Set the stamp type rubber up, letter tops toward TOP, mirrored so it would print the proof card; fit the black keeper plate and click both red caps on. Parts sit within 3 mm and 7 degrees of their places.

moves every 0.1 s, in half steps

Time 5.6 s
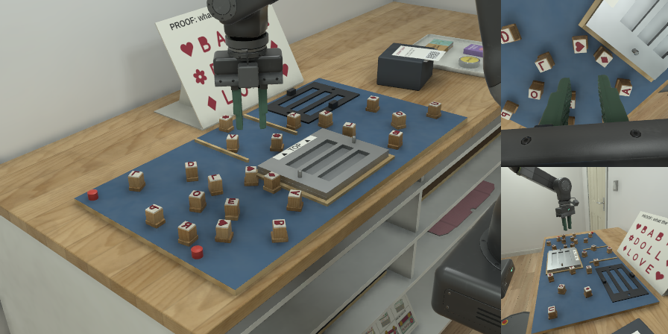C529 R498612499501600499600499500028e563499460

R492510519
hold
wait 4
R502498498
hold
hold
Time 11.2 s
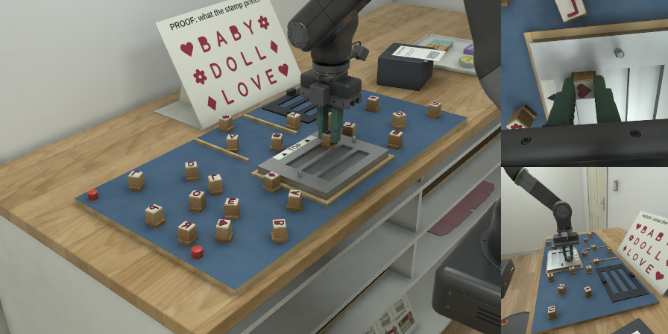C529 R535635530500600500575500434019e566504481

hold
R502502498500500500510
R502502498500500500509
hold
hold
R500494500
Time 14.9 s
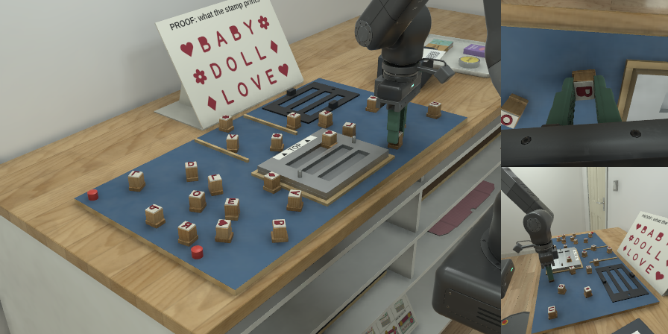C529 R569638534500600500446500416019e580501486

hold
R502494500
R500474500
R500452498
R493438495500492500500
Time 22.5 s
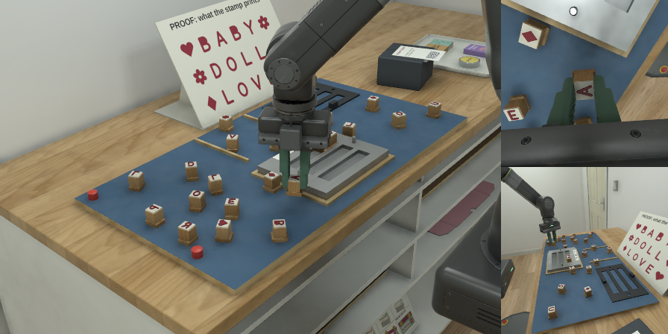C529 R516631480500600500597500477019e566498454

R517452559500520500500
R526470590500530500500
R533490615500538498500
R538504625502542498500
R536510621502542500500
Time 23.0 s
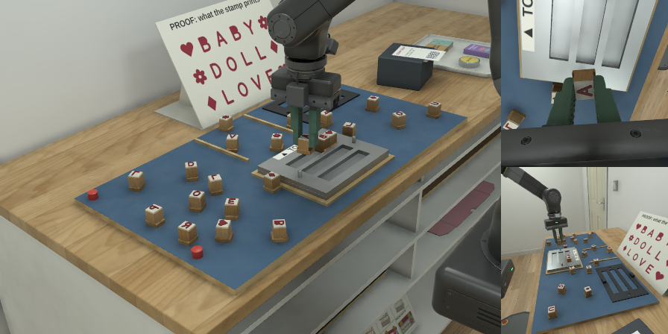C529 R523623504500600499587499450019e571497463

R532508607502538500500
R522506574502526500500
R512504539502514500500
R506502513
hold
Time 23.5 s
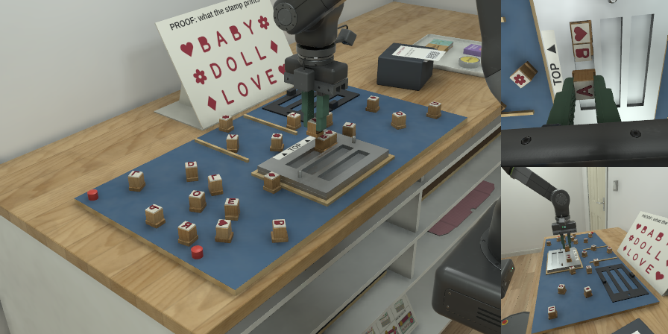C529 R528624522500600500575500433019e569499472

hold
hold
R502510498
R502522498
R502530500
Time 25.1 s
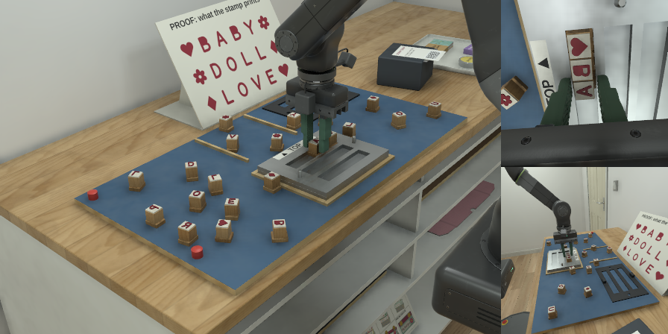C529 R528636522500600500575500434029e563504477

hold
R500486500
R500466500
R499450494500498500500
R498444484500494500500
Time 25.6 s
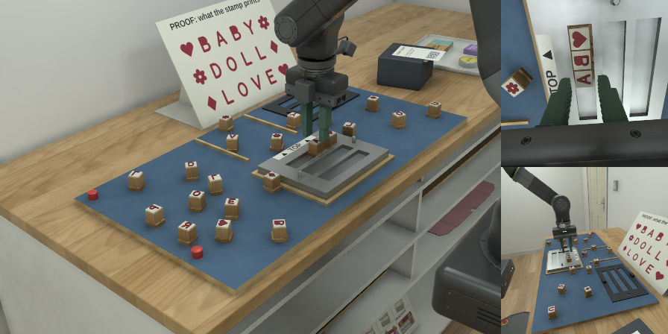C529 R528628521500600500575500434028e566501474

R490452463500486500500
R480466430500476500500
R471480403500468500500
R467490387500460500500
R465498381500458500500
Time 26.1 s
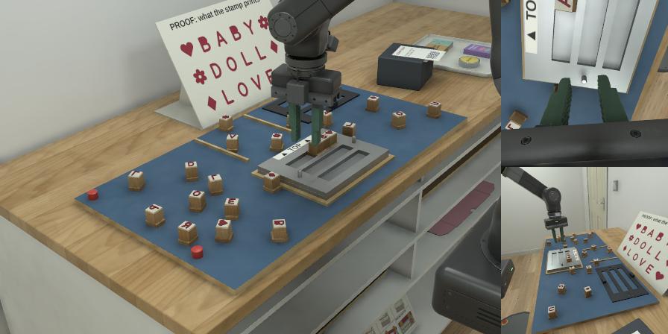C529 R522622502500600500589500454028e572496461

R464502379500458500500
R464504377498458500500
R464508379498456500500
R467512385498458500500
R468512393498462500500
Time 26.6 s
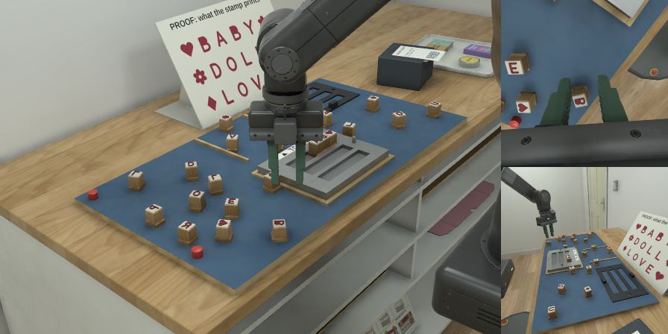C529 R512623470500600501600500491028e570496449

R475510416498470500500
R486506449498482500500
R495502476498492500500
R499500492
hold
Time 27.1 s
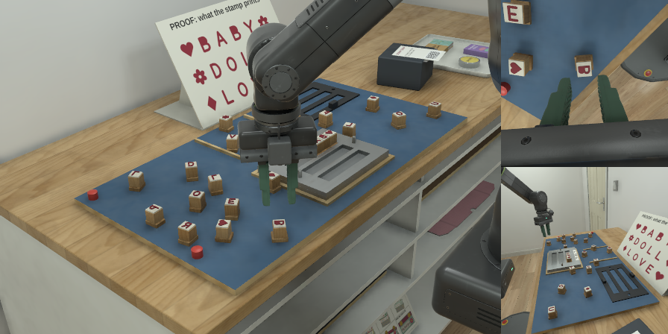C529 R508625457501600500600499507028e568497444

hold
hold
hold
R502500502
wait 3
R502520502
R502540502500502502500
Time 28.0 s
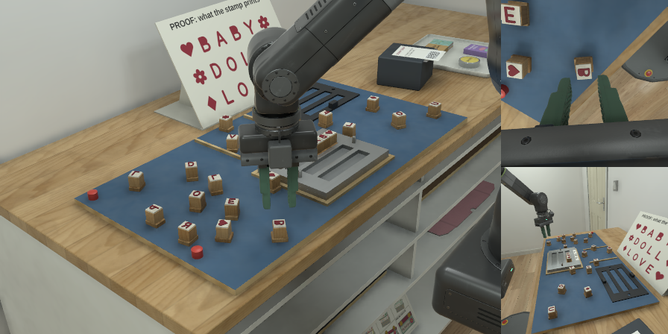C529 R509628458500600500600500506028e566497444

R500552500
R500548500
R502538500
R502526502
R502512500
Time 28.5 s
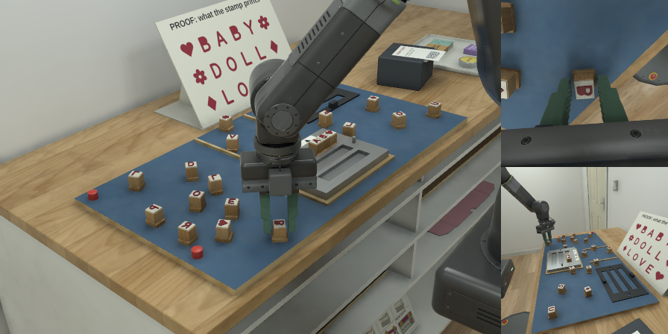C529 R508638458500600500600500506028e557501443

R502504500
hold
hold
R502498502500500500472
hold
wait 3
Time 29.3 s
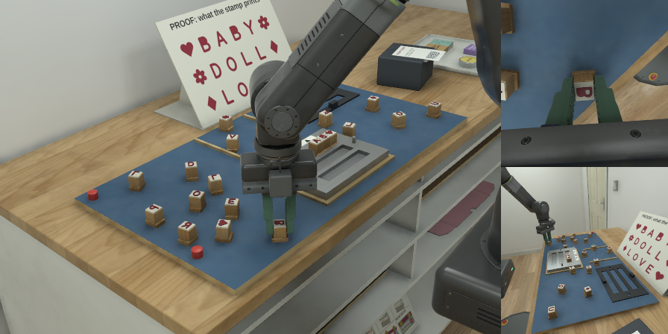C529 R508638458500600500600500506019e556502443

hold
R502494500
R502474500
R502450502
R505436511500504500500
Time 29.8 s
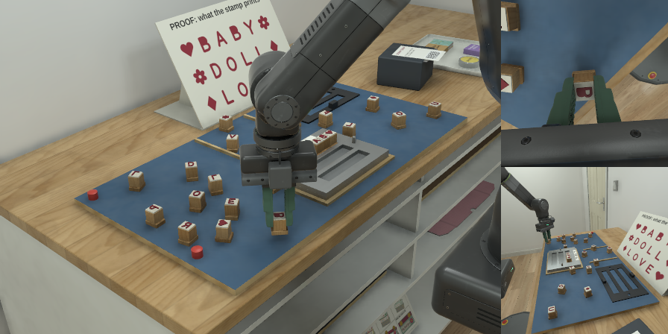C529 R508635458500600500600500506019e561499444

R509436527500510500500
R517450562500522500500
R525466598500536500500
R534484623500546500500
R537498637502552500500
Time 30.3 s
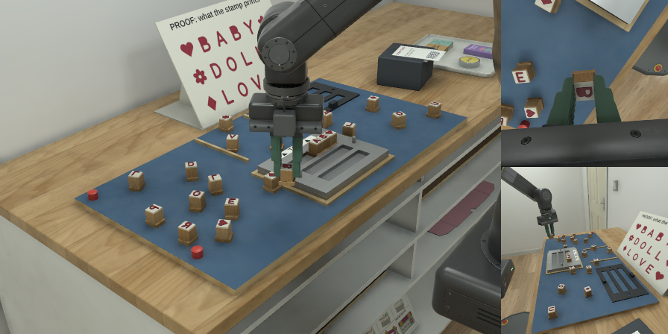C529 R513622477499600499598501481019e571495451

R538506641502554498500
R538510641502552498500
R537512631502548500500
R531512615502544500500
R521508580502530500500
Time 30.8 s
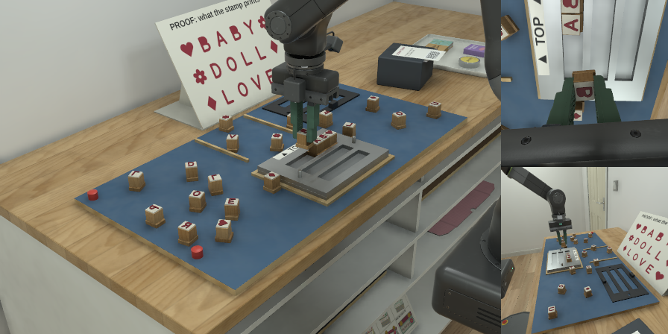C529 R523624512500600499580500439019e569499467

R513506543502516500500
R506502515502506500500
hold
R502500500
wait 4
R500498498
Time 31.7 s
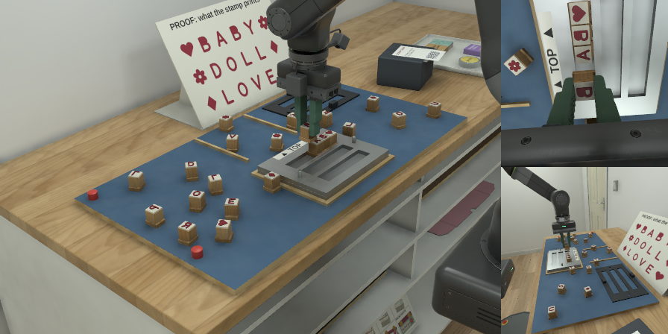C529 R524625518500600500575500434019e568500470

hold
R502498498
hold
hold
R502510498
R502522500
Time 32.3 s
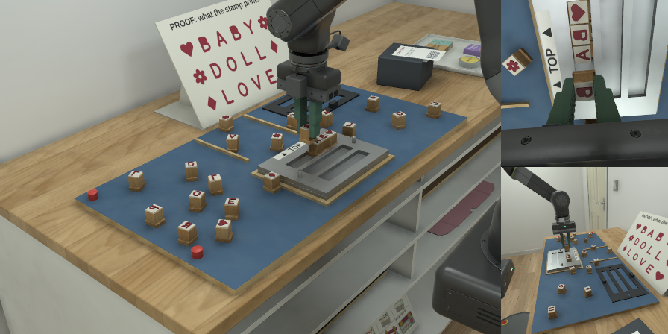C529 R524626517500600500575500434019e567500470

R502530500
R502530500
R504528500
R504524502
R504520502
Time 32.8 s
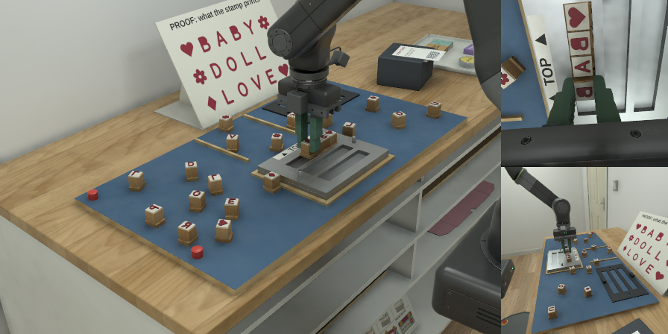C529 R525634518500600500575500434019e563503474

R502516500
R502508500
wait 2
R502502500500500500510
R502502498500500500509
hold
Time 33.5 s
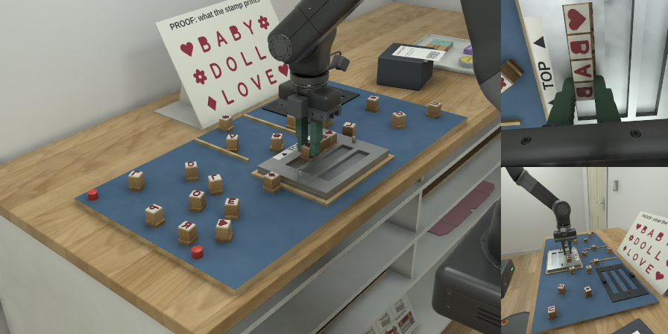C529 R525635518500600500575500434019e561504475

hold
R502498500
hold
R502486500
R502468500
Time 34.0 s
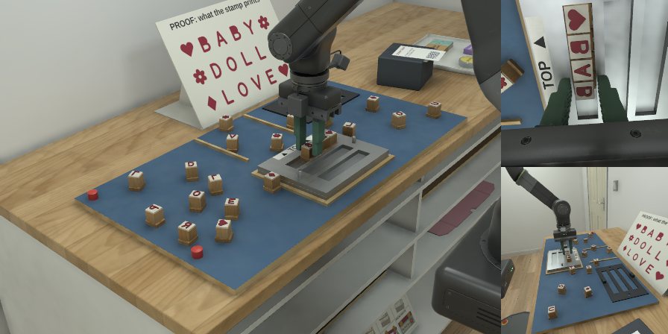C529 R525634518500600500575500434028e562503474

R500452502500496500500
R499446510500488500500
R497452530500466500500
R494466555500438500500
R491480578500414500500
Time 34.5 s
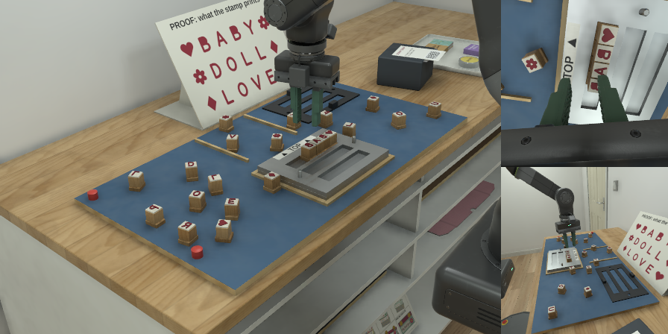C529 R524623527500600500593500462028e567501473

R490494590500400500500
R489502596500394500500
R489506598500392500500
R490508594502396500500
R491510585502404502500
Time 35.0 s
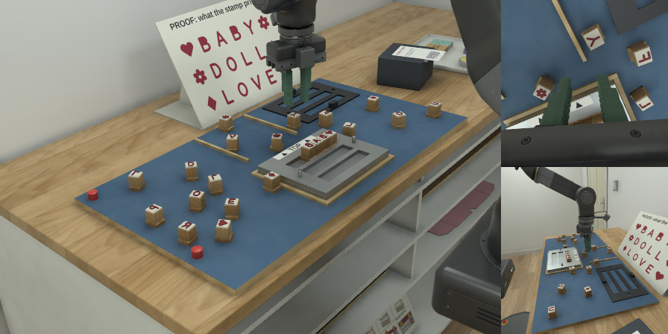C529 R521624550500600500589500546028e561509488

R493506565500424502500
R496504539500452500500
R500500516502478500500
R500498504502492500500
hold
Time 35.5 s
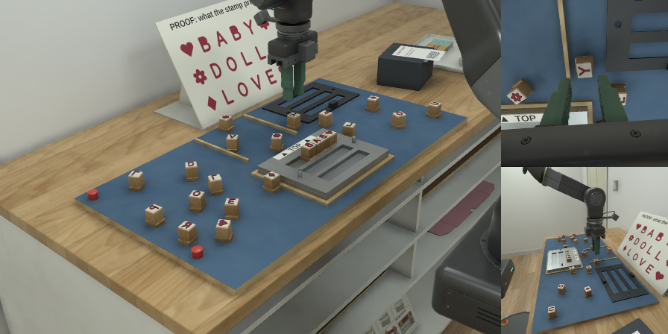C529 R520625560500600500563500577028e559513495

hold
R502520496
R502542496
R502552498
R502548498
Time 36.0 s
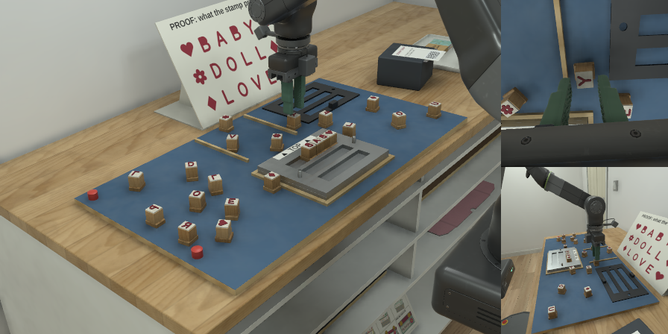C529 R520632560500600500563500577028e557516497

R502538498
R500526498
R500512498
hold
hold
R502498498500500500472
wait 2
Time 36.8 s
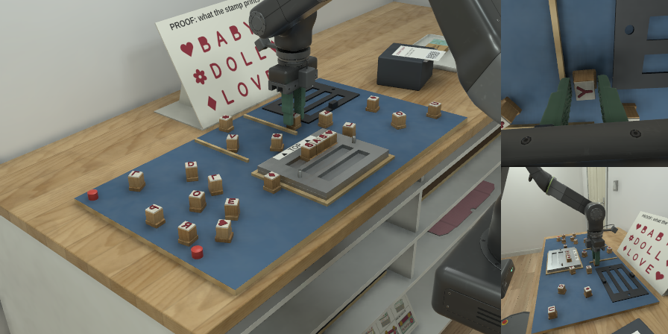C529 R520638560500600500564500577028e555519499

hold
hold
hold
R502494500
R502472500
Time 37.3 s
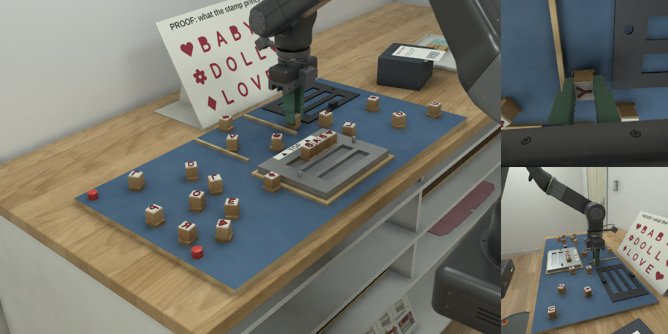C529 R520638560500600500564500577019e555519499

R502448498
R501436490500508500500
R500436478500520500500
R500450450500548500500
R503468421500574500500
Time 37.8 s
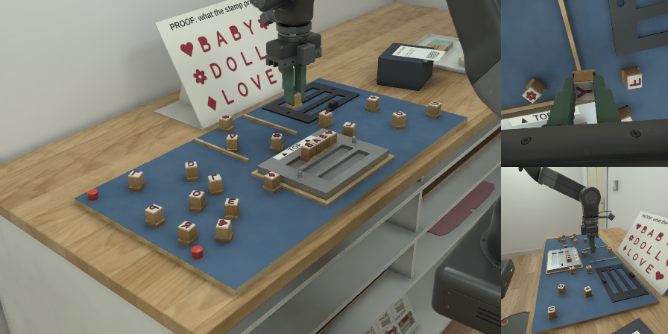C529 R520623552500600500581500559019e560511491

R503484403500594500500
R502496393500604500500
R502504391500608500500
R502508391500608500500
R503510399498602500500
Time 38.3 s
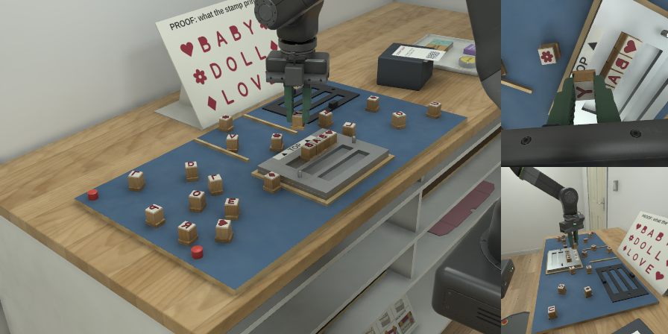C529 R520624524500600501595500468019e565502475

R504510411498590502500
R503506439500562502500
R502502468500534500500
R501500488498514500500
hold
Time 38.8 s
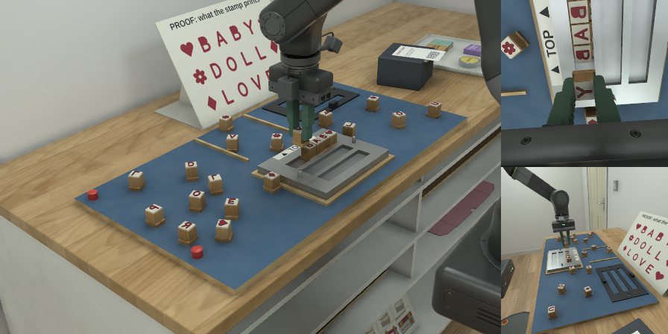C529 R520625513500600500575500433019e566500468

hold
R502510498
R502522498
R500528498
R500530500
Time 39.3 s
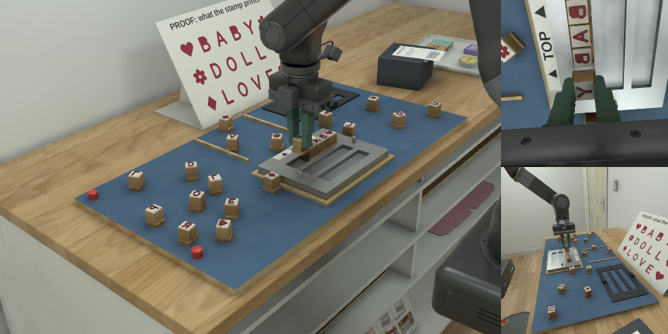C529 R520630513500600500575500434019e564501469

R504528502
R504524502
R504520502
R502516500
R502508500
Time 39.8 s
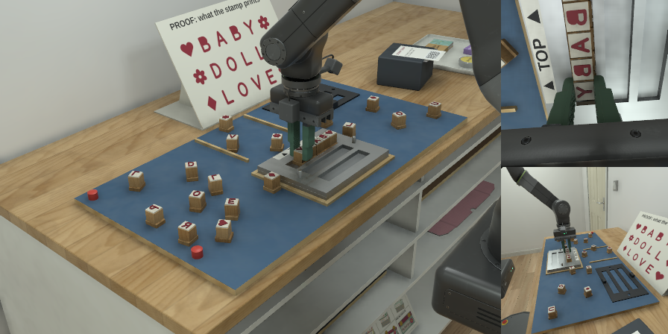C529 R521635514500600500575500434019e560504472

hold
hold
R502500498500500500510
R502500498500500500509
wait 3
R502500500
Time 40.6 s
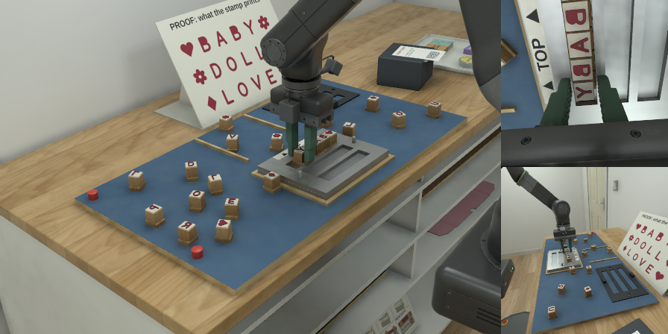C529 R521636513500600500575500434028e560504472

R502488500
R502470500
R498456502500498500500
R495452511500492500500
R485458530500478500500
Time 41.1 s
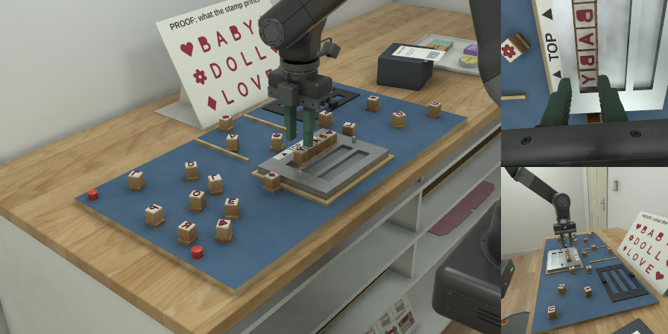C529 R520627515500600500578500437028e564501470

R472472557500458500500
R462488577500446500500
R459498581500442500500
R467502566502450500500
R480502540502468500500
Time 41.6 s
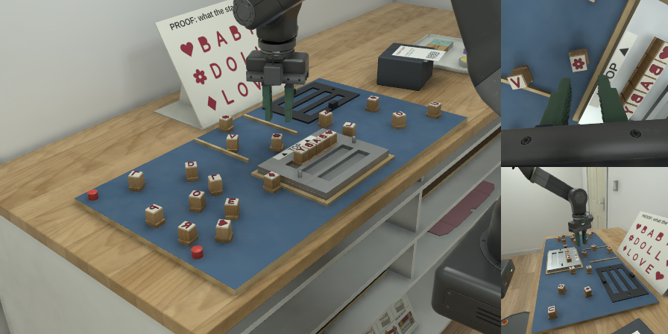C529 R510625533500600500597500478028e558507479

R492500519500486500500
hold
hold
hold
R502520498
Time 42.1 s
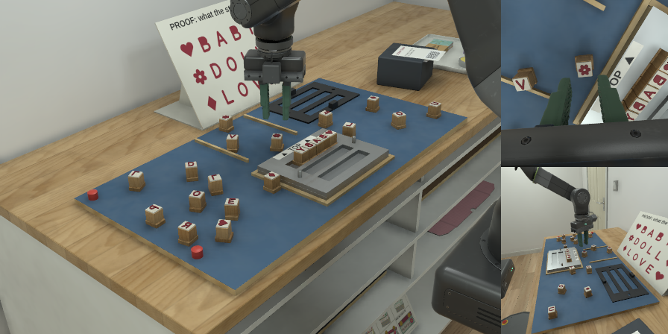C529 R510625535500600500598500481028e557508481

R502540500502498500500
R500552500
R500548500
R502538498500500502500
R502526498
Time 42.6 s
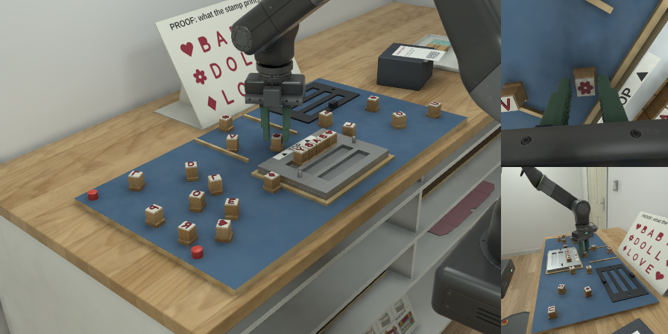C529 R510637535500600500598500482028e552513484

R502512498
R502502500
R502498500
hold
R500498498500500500472
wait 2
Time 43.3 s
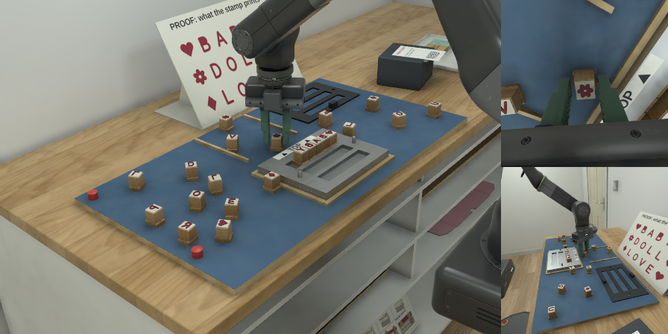C529 R510638535500600500598500482028e551513485

R502500500
hold
hold
R502494500
R502474500
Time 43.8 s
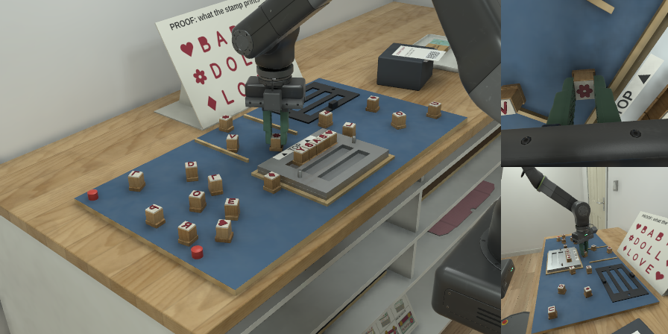C529 R510638535500600500598500482019e551513485

R502452498
R505440489500506500500
R507444475500514500500
R516458444500532500500
R525474415500550500500
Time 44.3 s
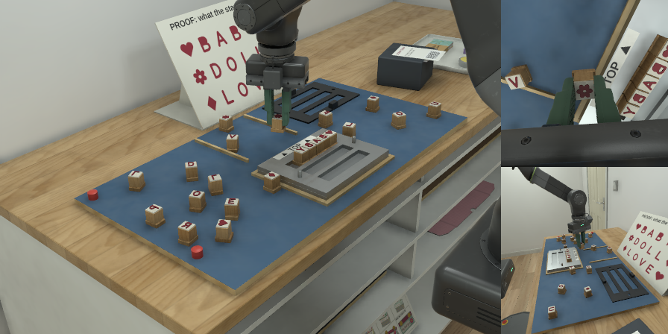C529 R511625529500600501595500470019e559506477

R527490400500558500500
R526500405498556500500
R519504434498540500500
R512502464498522500500
R506500485500510500500
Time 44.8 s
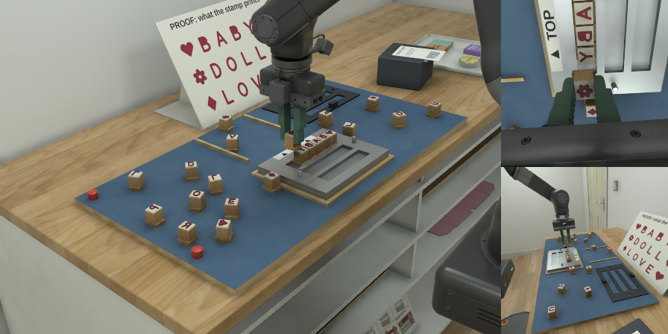C529 R516625509500600500576500435019e565500466

hold
hold
hold
R502510500
R502522500
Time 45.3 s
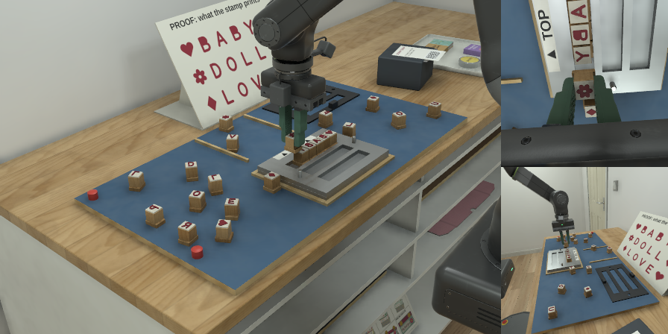C529 R517626509500600501575501434019e565500466

R502528500
R502530500
R502528500
R502524502
R504520502
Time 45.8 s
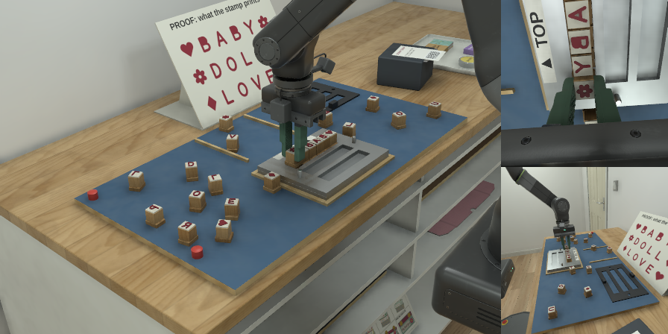C529 R517634509500600501575500434019e560503469

R504516500
R502512500
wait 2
R502500500500500500510
R502500500500500500509
hold
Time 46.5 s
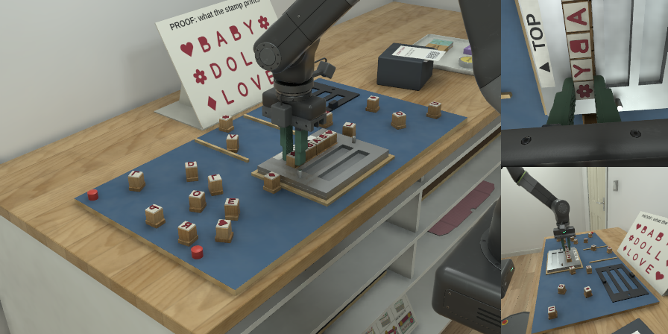C529 R517635509500600500575500434019e558504470

hold
hold
hold
R502488498
R502466498
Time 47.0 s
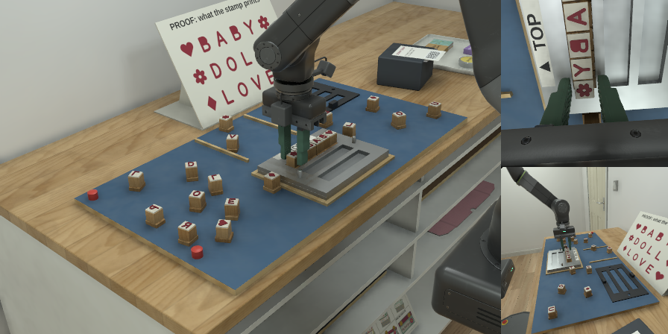C529 R517634509500600500575500434028e559503470

R498450504
R491444513500498500500
R476452537
R455466567500494500500
R438482593498492500500
